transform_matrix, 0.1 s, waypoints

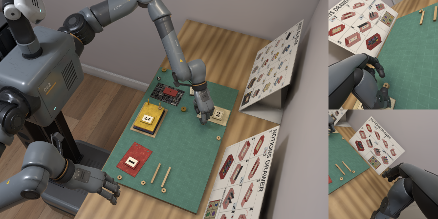R 439 -302 305, -1 0 -100, 97 25 0, 96, tips 17 -13 122, 29 106 123, 6 107 125, -18 107 121. L 610 228 60, 0 0 -100, -75 67 0, 12, tips 17 -27 108, 26 -66 109, 6 -44 75, -13 -40 67. Base. Camera 760 -568 1205, -22 55 -81, 93 38 0
right matrix: -0.254 0.967 -0.006 0.439 0.967 0.254 0.004 -0.302 0.006 -0.005 -1.000 0.305; gripper: 0.096; thumb: 0.017 -0.013 0.122; index: 0.029 0.106 0.123; middle: 0.006 0.107 0.125; ring: -0.018 0.107 0.121
left matrix: -0.665 -0.747 -0.005 0.610 -0.747 0.665 0.002 0.228 0.002 0.005 -1.000 0.060; gripper: 0.012; thumb: 0.017 -0.027 0.108; index: 0.026 -0.066 0.109; middle: 0.006 -0.044 0.075; ring: -0.013 -0.040 0.067
base: 0.000 0.000 0.000

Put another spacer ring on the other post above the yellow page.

right matrix: -0.251 0.968 -0.004 0.440 0.968 0.251 0.006 -0.301 0.007 -0.003 -1.000 0.305
left matrix: -0.500 -0.866 0.001 0.631 -0.866 0.500 0.007 0.230 -0.006 0.002 -1.000 0.044
base: 0.000 0.000 0.001
